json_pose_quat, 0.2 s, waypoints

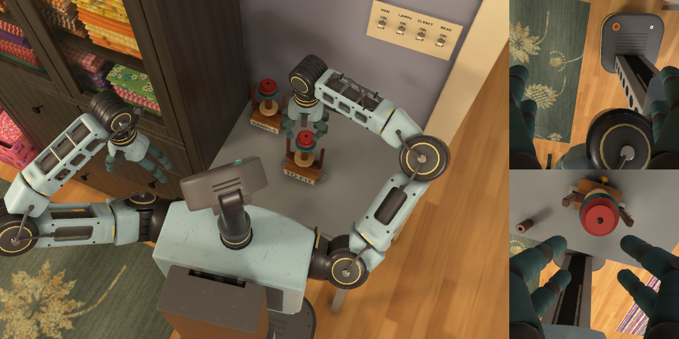R 407 -76 257, 0 0 -100, 10 -99 0, 46, tips 19 -31 131, 19 31 130, -19 31 131, -19 -31 131. L 178 274 327, 0 0 -100, 0 -100 0, 112, tips 19 66 131, 19 -66 131, -19 -66 131, -19 66 131. Base. Camera -312 -171 1361, 46 15 -88, 24 -97 -4
{"right": {"position": [0.407, -0.076, 0.257], "rotation": [0.002, -0.999, -0.052, -0.002], "gripper": 0.046, "thumb": [0.019, -0.031, 0.131], "index": [0.019, 0.031, 0.130], "middle": [-0.019, 0.031, 0.131], "ring": [-0.019, -0.031, 0.131]}, "left": {"position": [0.178, 0.274, 0.327], "rotation": [0.001, 1.000, 0.000, -0.001], "gripper": 0.112, "thumb": [0.019, 0.066, 0.131], "index": [0.019, -0.066, 0.131], "middle": [-0.019, -0.066, 0.131], "ring": [-0.019, 0.066, 0.131]}, "base": [0.000, 0.000, 0.000]}

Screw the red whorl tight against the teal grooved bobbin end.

{"right": {"position": [0.388, -0.072, 0.274], "rotation": [0.002, -0.993, -0.120, -0.001], "gripper": 0.047, "index": [0.019, 0.032, 0.130], "ring": [-0.019, -0.031, 0.130]}}
